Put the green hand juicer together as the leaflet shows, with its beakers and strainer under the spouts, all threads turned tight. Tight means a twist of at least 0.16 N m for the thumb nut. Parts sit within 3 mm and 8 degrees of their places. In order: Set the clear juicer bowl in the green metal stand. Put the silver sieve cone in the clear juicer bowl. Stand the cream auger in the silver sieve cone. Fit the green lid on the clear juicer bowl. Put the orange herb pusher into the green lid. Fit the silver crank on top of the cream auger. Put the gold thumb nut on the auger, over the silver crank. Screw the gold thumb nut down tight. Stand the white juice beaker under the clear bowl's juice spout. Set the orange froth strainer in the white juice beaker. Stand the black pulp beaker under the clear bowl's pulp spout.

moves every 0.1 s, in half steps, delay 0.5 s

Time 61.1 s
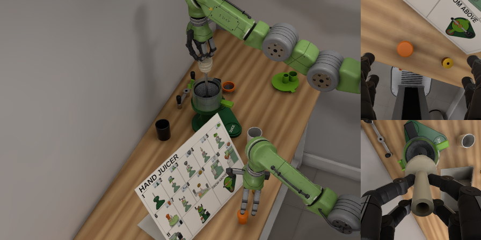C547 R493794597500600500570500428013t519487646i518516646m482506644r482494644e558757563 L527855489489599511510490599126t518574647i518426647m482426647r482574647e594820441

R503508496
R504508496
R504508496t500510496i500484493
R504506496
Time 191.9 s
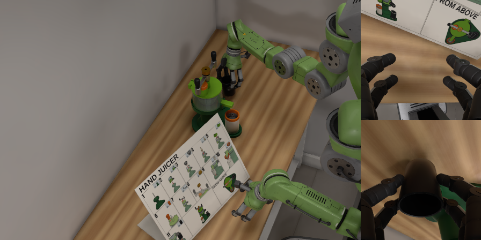C547 R520872639483597480560494420043t519470646i518529646m482528646r482472646e572799587 L523870487464587532539483590072t519544646i518456647m482456647r482543647e611819427

R453496438
R449498434
R458496447
R473498464
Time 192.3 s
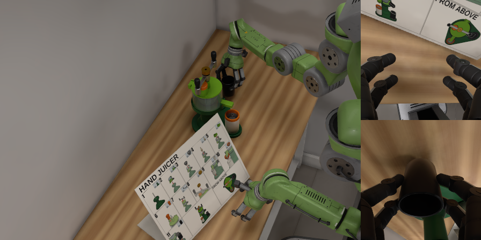C547 R520872639480595476576499435043t519470646i518529646m482528646r482472646e572799589 L523870487464587532539483590072t519544646i518456647m482456647r482543647e611820427

R485498479
R496498491
hold
hold
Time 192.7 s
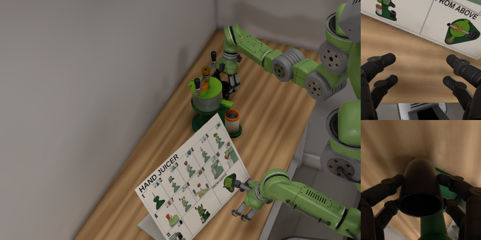C547 R511872628480595475577499436043t519470646i518529646m482528646r482472646e570802582 L523870487464587532539483590072t519544646i518456647m482456647r482543647e611820427

hold
hold
hold
R501496497
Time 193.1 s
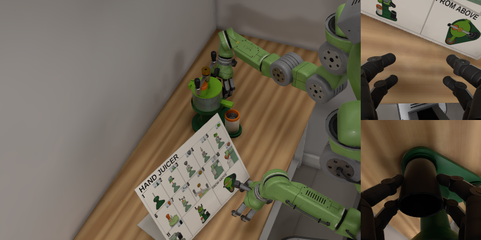C547 R508872624480595475576499436043t519470646i518529646m482528646r482472646e569802581 L523870487464587532539483590072t519544646i518456647m482456647r482543647e611820427

R502496495
hold
hold
hold
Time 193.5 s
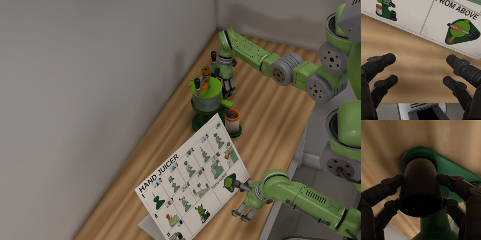C547 R508872624480595475576499436043t519470646i518529646m482528646r482472646e569802581 L523870487464587532539483590072t519544646i518456647m482456647r482543647e611820427

R501500497501498502500
R499504498
R499508498
R501508497502500499500
R503508496
R501506497
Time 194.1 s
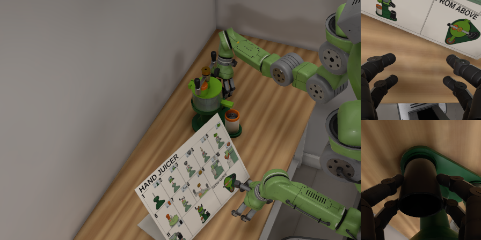C547 R508872624480595475577499436043t519470646i518529646m482528646r482472646e569802580 L523870487464587532539483590072t519544646i518456647m482456647r482543647e611820427

R501506497
hold
R503504496
hold
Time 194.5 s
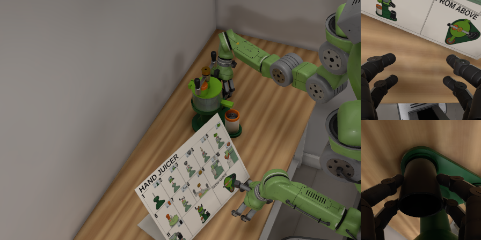C547 R508873624480595476577500436043t519470646i518529646m482528646r482472646e569803580 L523870487464587532539483590072t519544646i518456647m482456647r482543647e611820427

hold
Rt499508498i501488498m501489498r501511498
Rt500502500i500496500m500497500r500503500
Rt500499500i500501500m500501500r500499500
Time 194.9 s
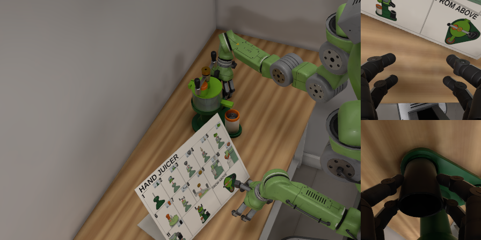C547 R508874624480595476577500436043t519470646i518529646m482528646r482472646e569803581 L523870487464587532539483590072t519544646i518456647m482456647r482543647e611820427

Rt500499500r500499500
Rt500498500i500502500m500501500r500498500
Rt500498500i500502500m500502500r500498500
R501498497t500494500i500506500m500508500r500493500
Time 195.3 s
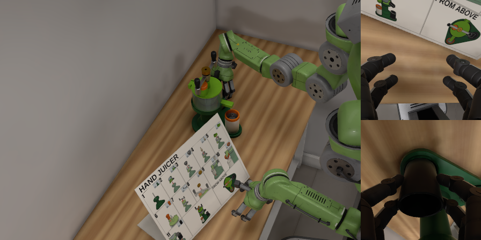C547 R508875624480595475577500436044t519470646i518529646m482528646r482472646e569803581 L523870487464587532539483590072t519544646i518456647m482456647r482543647e611820427

R502498499t500489500i500512500m500514500r500488500
R505498502t500485500i500516500m500517500r500484500
R511496508t500485500i500516500m500516500r500483500
R527492527
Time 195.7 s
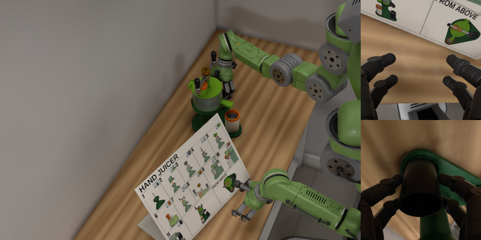C547 R508875624480595475577500436048t519467647i518532646m482530647r482469647e569803581 L523870487464587532539483590072t519544646i518456647m482456647r482543647e611820427

R541486546
R548484556
R551484557
R553484561500498500500i500501500m500501500
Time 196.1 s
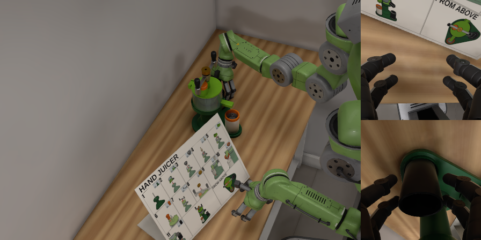C547 R508875625480595475577500436075t519454647i518545647m482545647r482456647e569803581 L523870487464587532539483590072t519544646i518456647m482456647r482543647e611820427

R551480562499498498500
R537476546499498498500
R520476526e501494520 Le500498500
R506484508e501504506
